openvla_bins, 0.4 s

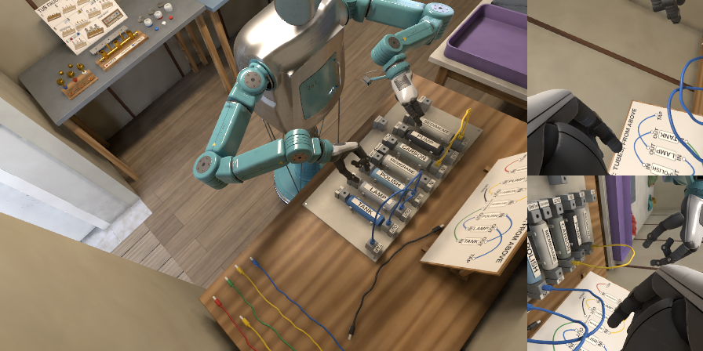R 277 -7 867, 63 72 29, 69 -69 21, 18, tips 15 24 124, 16 70 125, 6 44 74. L 453 -167 902, 58 70 41, 11 -57 81, 18, tips 15 -24 124, 15 -70 125, 6 -43 74. Base. Camera 1147, -20 -46 -87

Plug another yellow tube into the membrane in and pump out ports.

128 128 128 128 128 128 47 128 128 128 128 128 128 128 128 128 128 128 128 128 128 128 48 128 128 128 128 128 128 128 128 128 137 101 107
